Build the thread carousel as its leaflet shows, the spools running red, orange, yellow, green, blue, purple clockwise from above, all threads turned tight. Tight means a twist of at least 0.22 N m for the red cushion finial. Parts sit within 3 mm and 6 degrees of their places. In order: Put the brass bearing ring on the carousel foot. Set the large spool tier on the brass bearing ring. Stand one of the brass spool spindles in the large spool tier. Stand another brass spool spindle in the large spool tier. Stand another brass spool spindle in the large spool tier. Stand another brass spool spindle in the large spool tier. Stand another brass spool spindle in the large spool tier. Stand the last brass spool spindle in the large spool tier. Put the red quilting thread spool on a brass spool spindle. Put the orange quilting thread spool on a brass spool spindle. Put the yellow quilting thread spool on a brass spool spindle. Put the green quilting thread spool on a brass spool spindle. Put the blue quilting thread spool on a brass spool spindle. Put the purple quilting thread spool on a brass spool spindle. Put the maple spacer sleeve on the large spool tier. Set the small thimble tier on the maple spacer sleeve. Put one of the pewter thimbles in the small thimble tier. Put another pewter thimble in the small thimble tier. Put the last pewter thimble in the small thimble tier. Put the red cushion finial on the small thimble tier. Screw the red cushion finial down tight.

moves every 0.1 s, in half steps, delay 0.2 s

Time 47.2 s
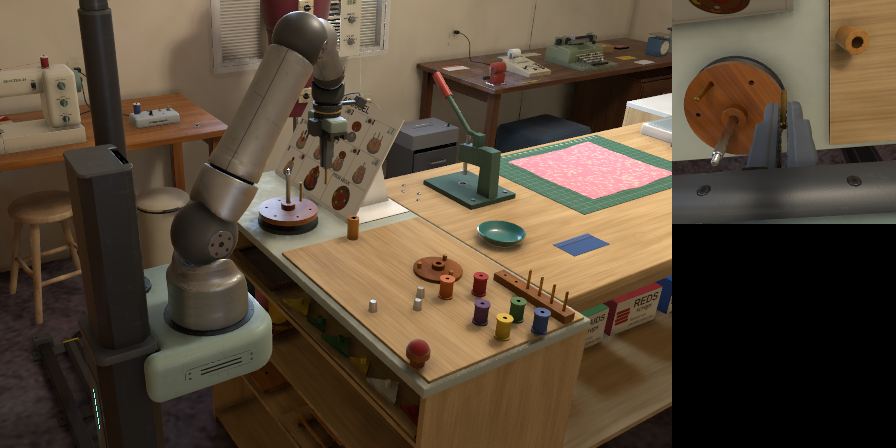C526 R493652651500600500552500415005e482560567

R415518558e480530554
R426540552e486536556
R443558541
R464564524
R484558509
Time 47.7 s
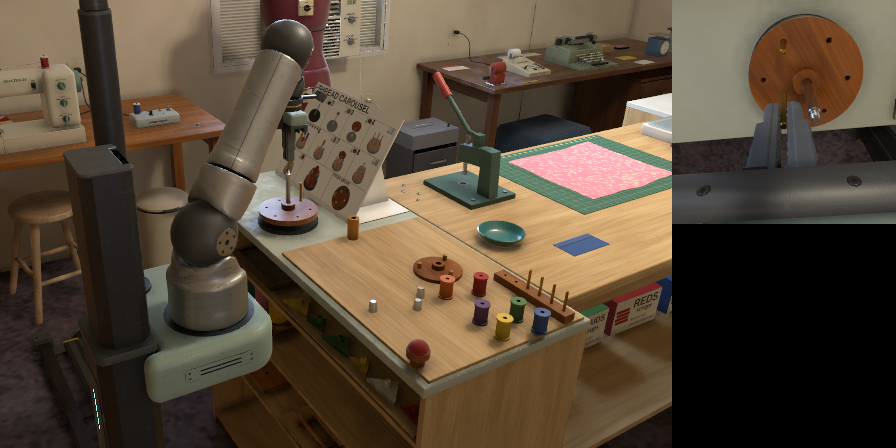C526 R470656666500600500552500415005e476567581

R496544502
R500530500
R500518500
R500510500
hold
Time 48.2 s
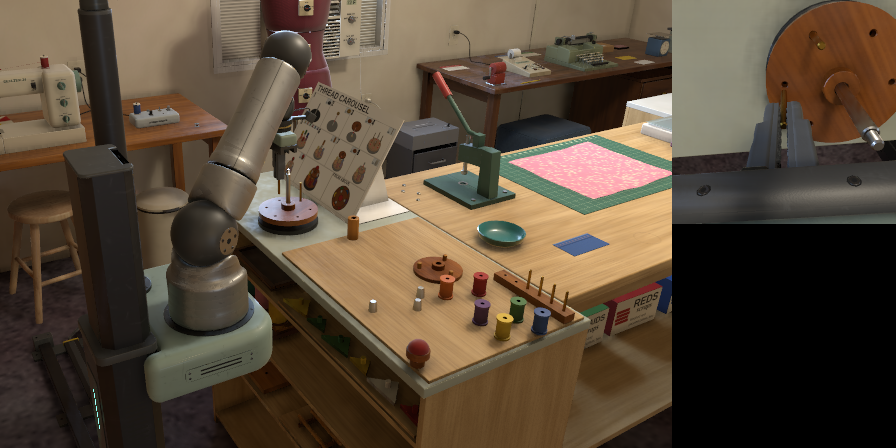C526 R465669670500600500552500415005e475573588

hold
hold
R501508498
R501516498
R503520499
R502520501
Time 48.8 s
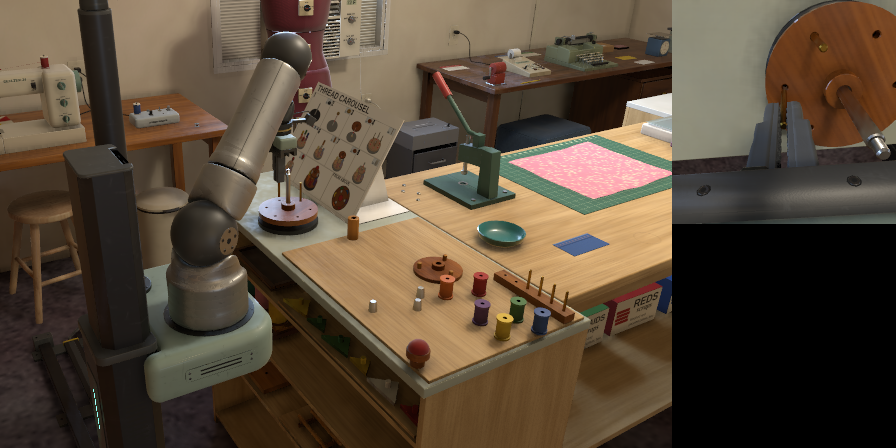C526 R465672670500600500552500415005e475574589

R500516500
R500510500
R500504500
hold
hold
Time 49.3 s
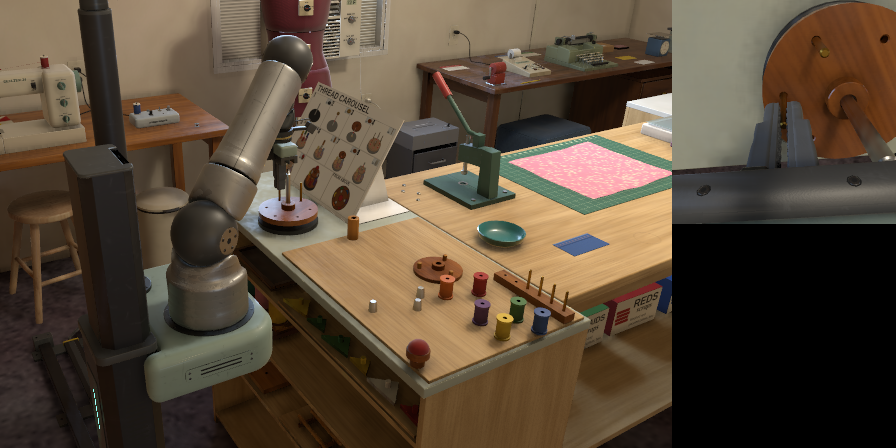C526 R465676670500600500552500415005e475575590

R500500500498500499512
hold
hold
hold
R500496500
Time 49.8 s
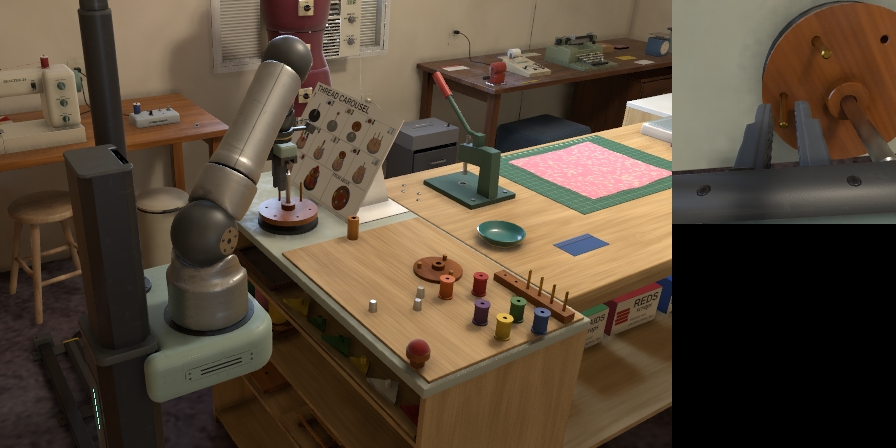C526 R465676670500600500552500415017e475575590

R500476500
R500450500
R500424500
R505410496e499470470
R524420482
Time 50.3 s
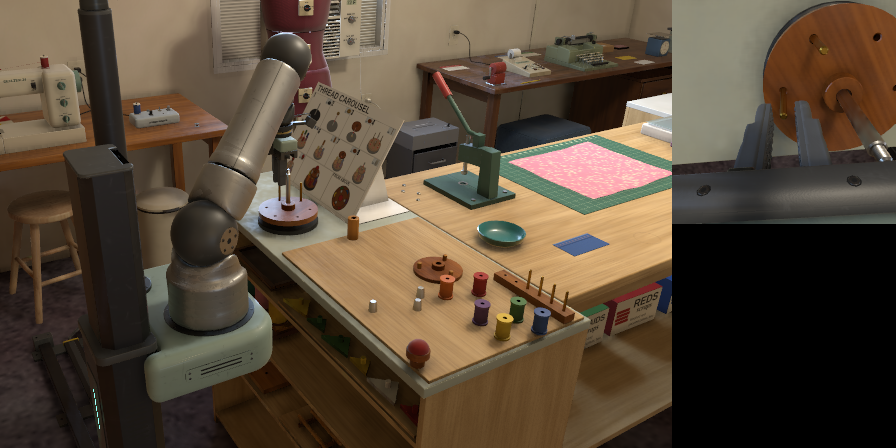C526 R465668670500600500552500415017e474572587

R547440466500500500503
R567470451
R582492442
R590504438
R589508437
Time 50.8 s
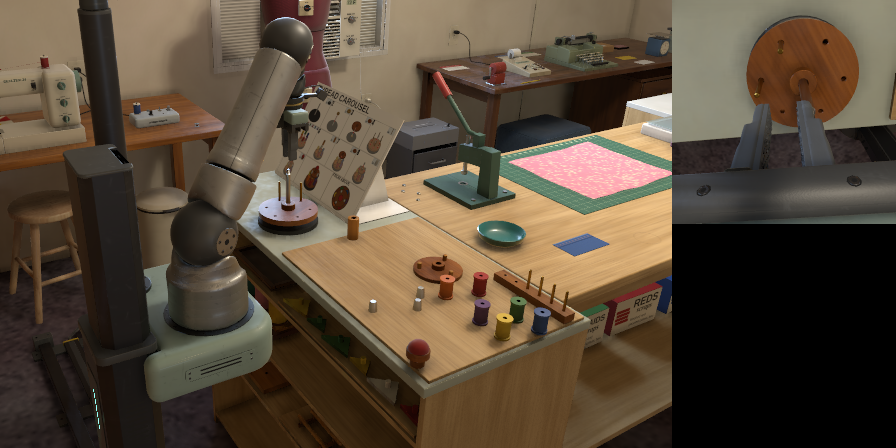C526 R474653663501600500552500415020e476564577

R589510437
R589512437e531492454
R589510437
R590510435
R589510437
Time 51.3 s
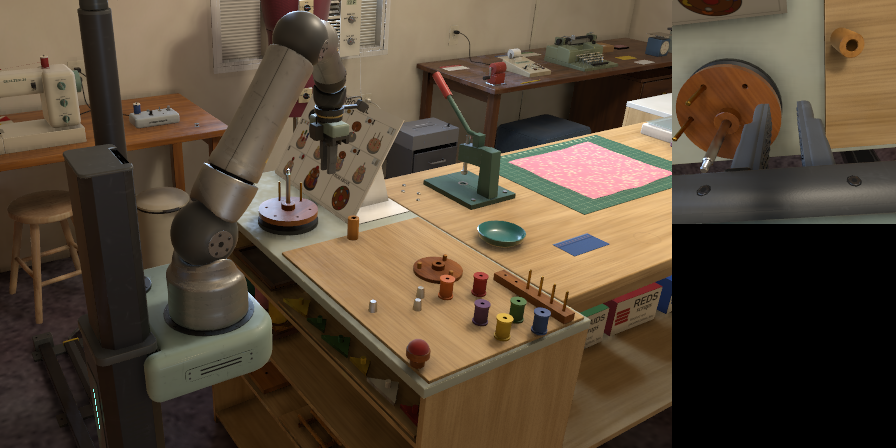C526 R499655646500600500552500415020e484560564

R589510437
R589510437
R587510438
R589512437
R589512437e537512467
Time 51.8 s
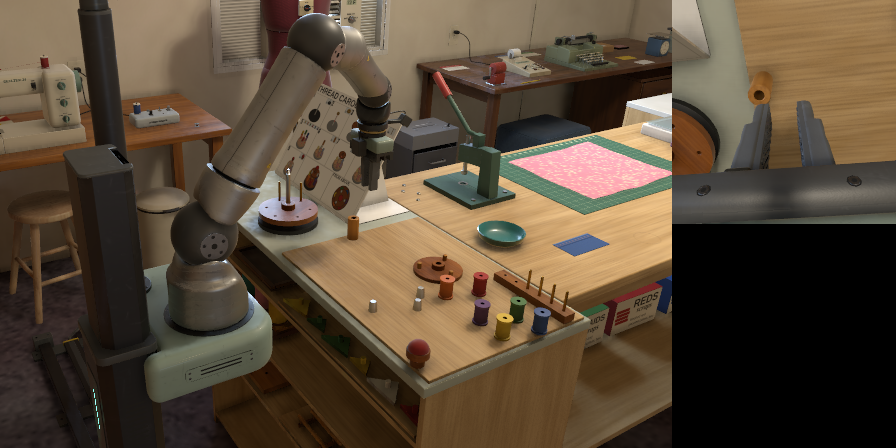C526 R523657628500600500552500415020e491559553

R589510437500500500500
R590510438
R587510438
R587510438
R589510437
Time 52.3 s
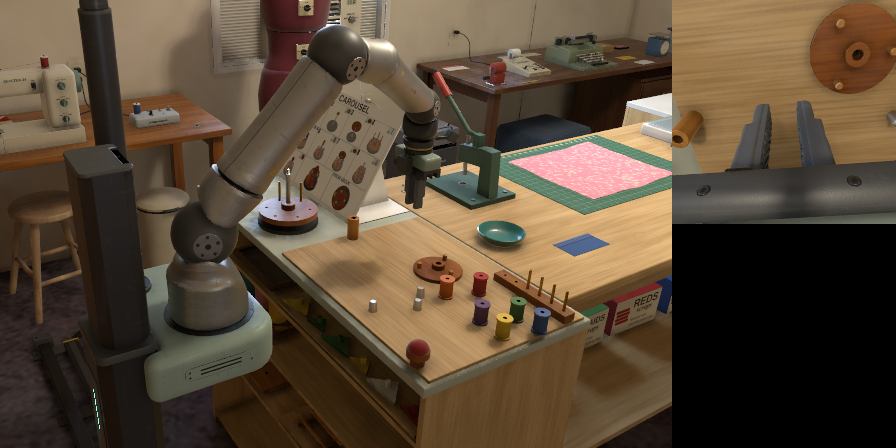C526 R548661611500600500552500415020e500562545

R589510437
R589510437
R589512437e543538471
R589512437
R589512437
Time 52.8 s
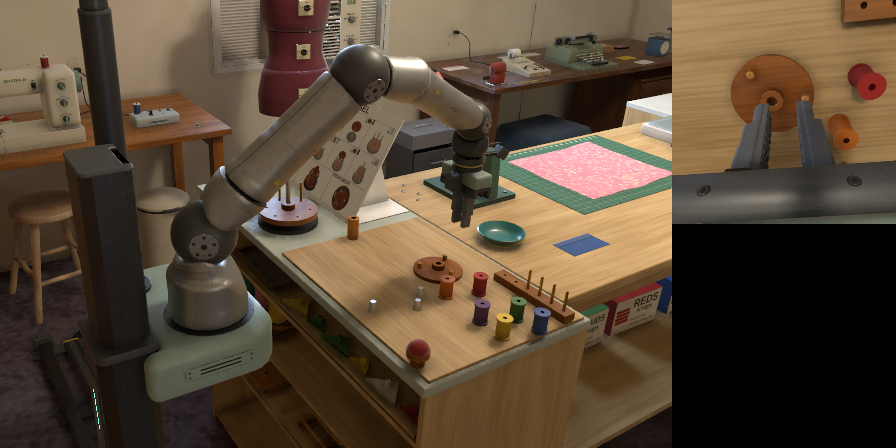C526 R572663593500600500552500415020e510569538

R585514439
R580518443
R566522453
R550524466
R531522480
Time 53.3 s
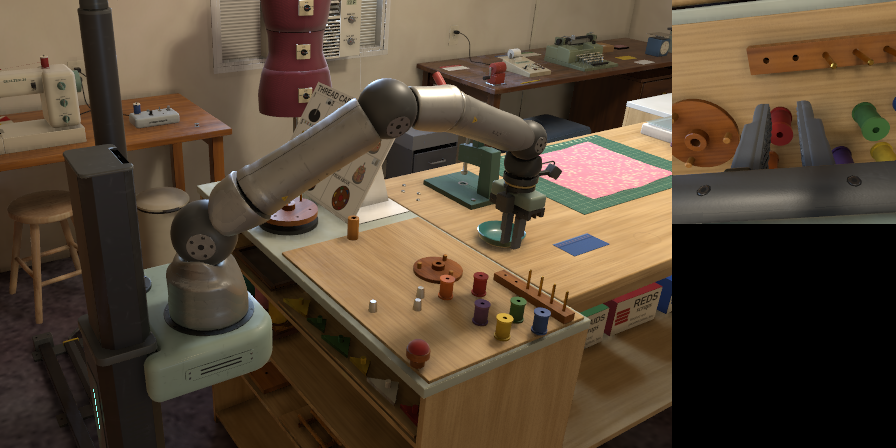C526 R596667576500600500552500415020e521582532

R517520490
R505516496
R503510499
hold
hold
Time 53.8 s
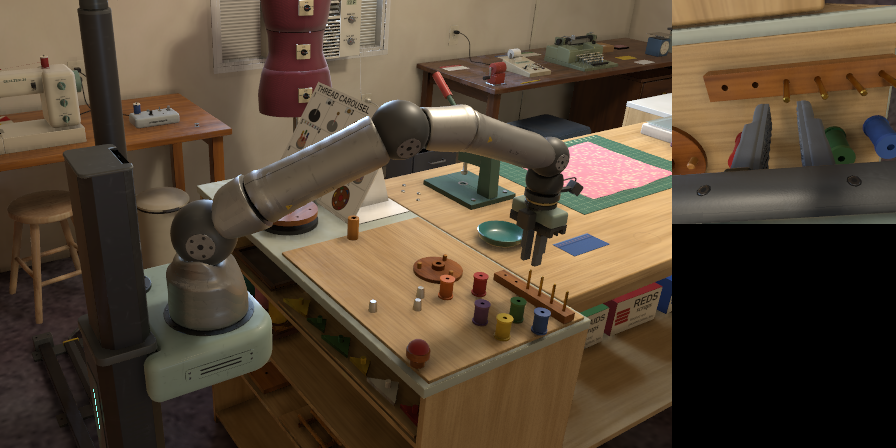C526 R604673571500600500552500415020e526590532

R499500502
hold
R500502500
R501518498
R504536498
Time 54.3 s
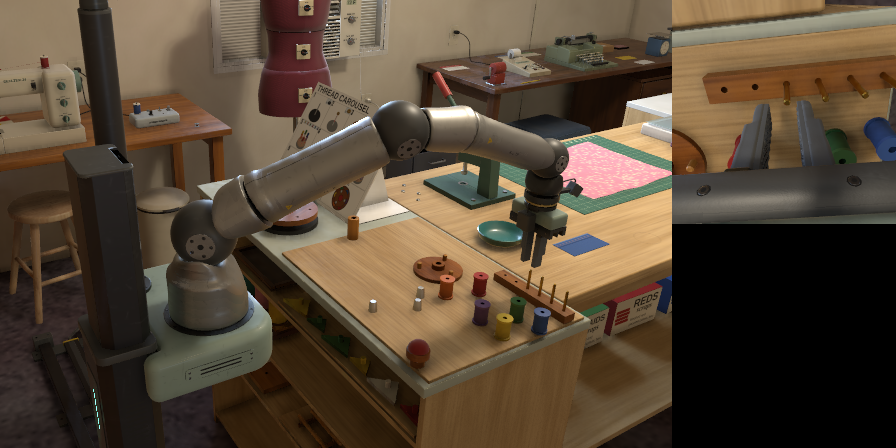C526 R604673571500600500552500415020e526590532

R503538499
R502530501
R500518500
R500510500
R500504500
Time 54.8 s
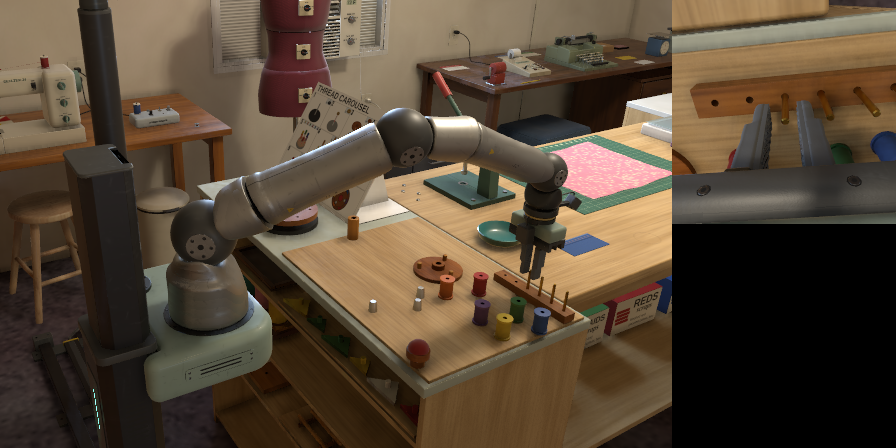C526 R605681571500600500552500415020e528593532

hold
R500500500500500500480
hold
hold
hold
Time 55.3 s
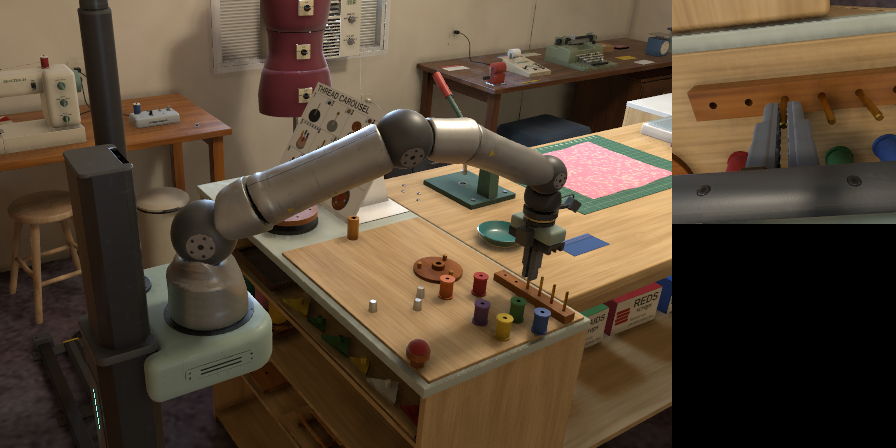C526 R605682571500600500552500415005e528594532

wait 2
R500478500
R499454502
R492440504
R481442514e483470496
R458456530
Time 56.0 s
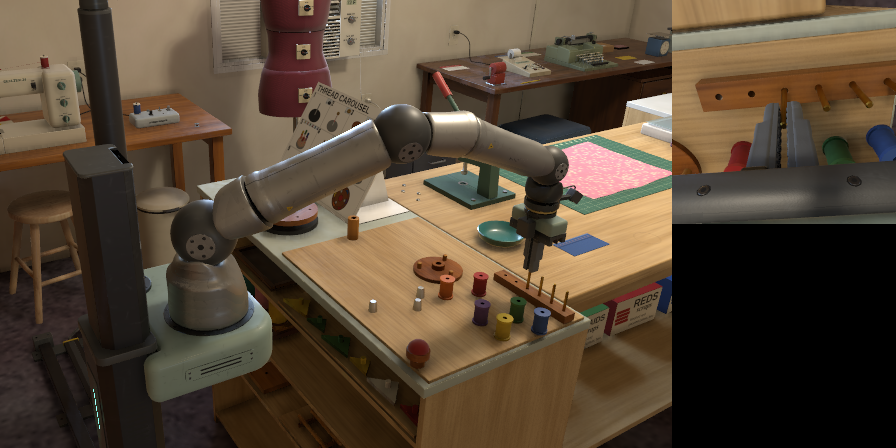C526 R604675571500600500552500415005e527591532

R434470547
R418482561
R415492561
R415496561
R414496563
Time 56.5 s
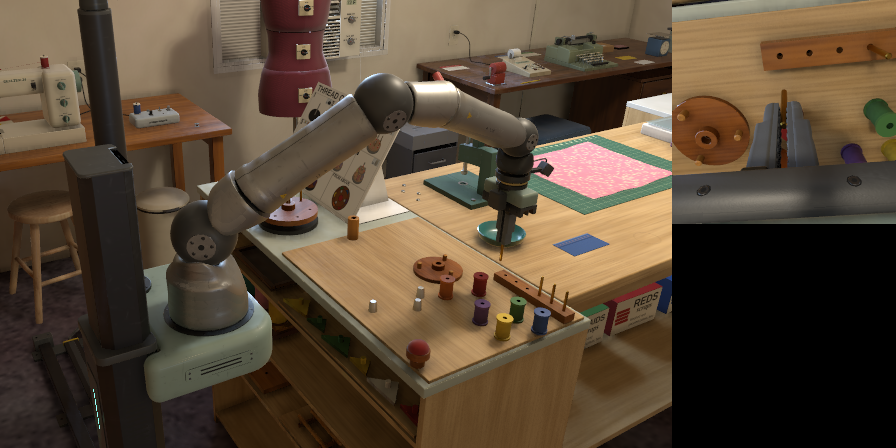C526 R588666582501600500552500415005e519579534

R413496562
R413496562e469472520
R414496563
R414498563
R414496563
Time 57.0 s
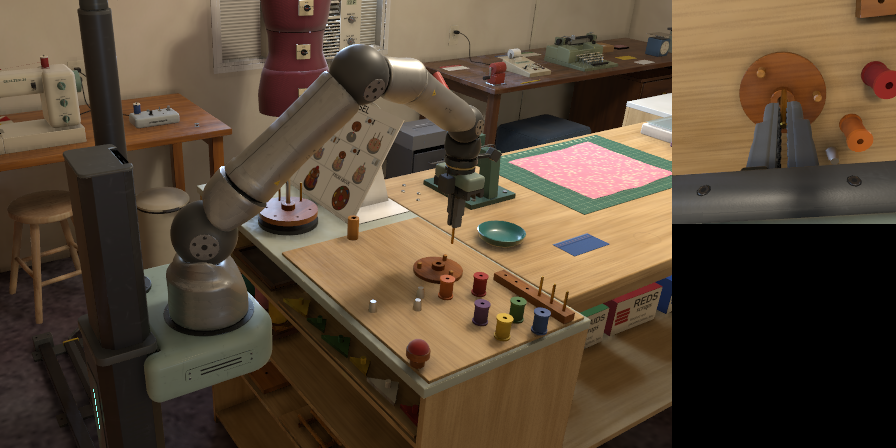C526 R565665599500600500552500415005e508569540

R414496563
R414496563
R414496563
R414496563
R413496562e477494530
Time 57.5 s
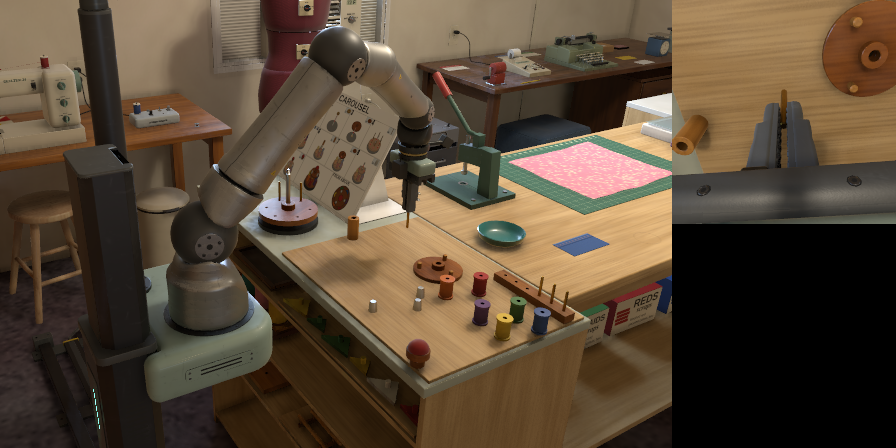C526 R541664617500600500552500415005e499563548

R413496562e480498530
R414498563
R414496563
R414496563
R414498563
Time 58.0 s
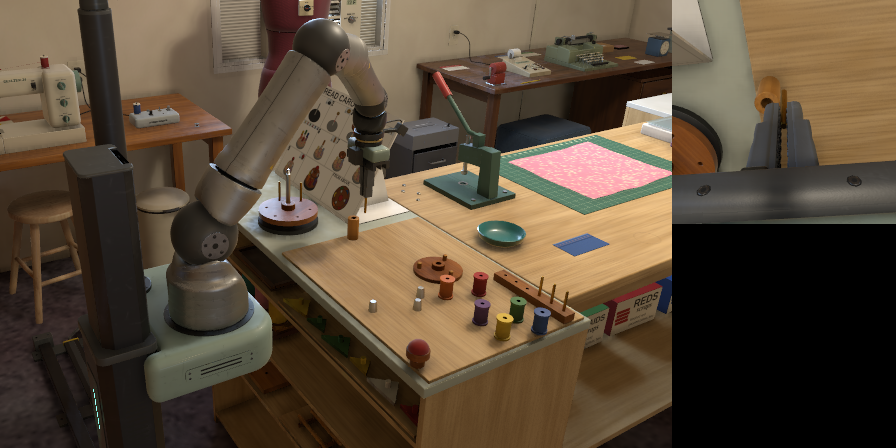C526 R517663634500600500552500415005e492562557

R414500563
R416504559
R423512554
R439520543
R457524531
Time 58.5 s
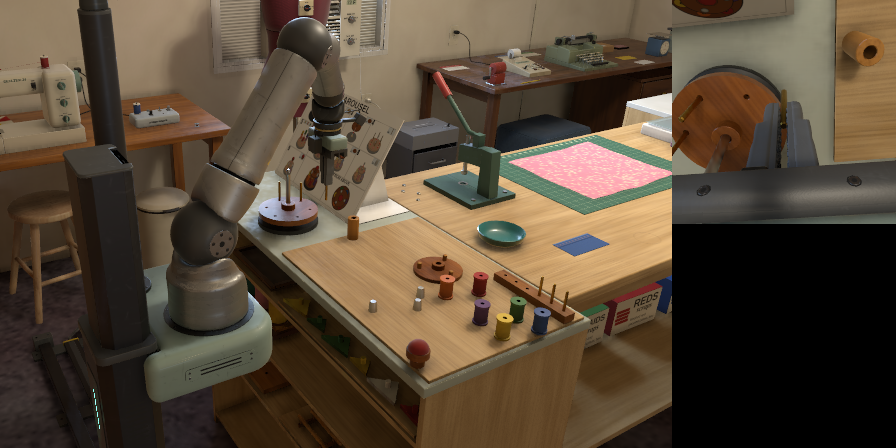C526 R494664651500600500552500415005e485563569

R478526519
R490524508e508514513
R497516501
R500508500
R500504500
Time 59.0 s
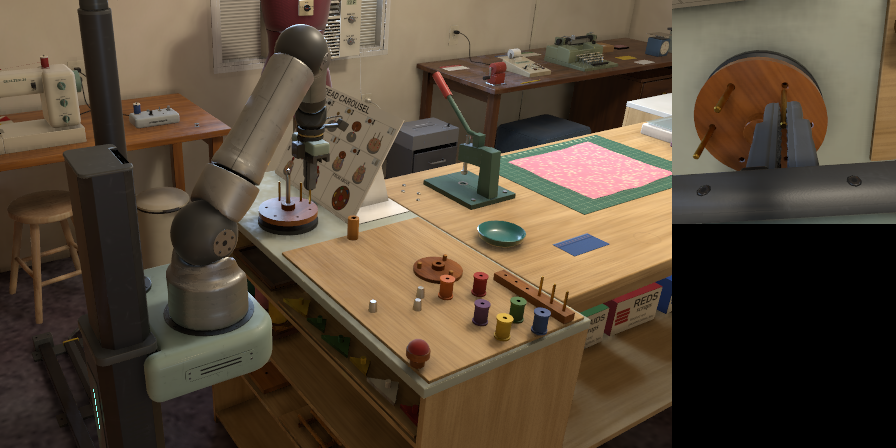C526 R485670657500600500552500415005e483568577

hold
hold
hold
R502508501
R503516499
R500520500
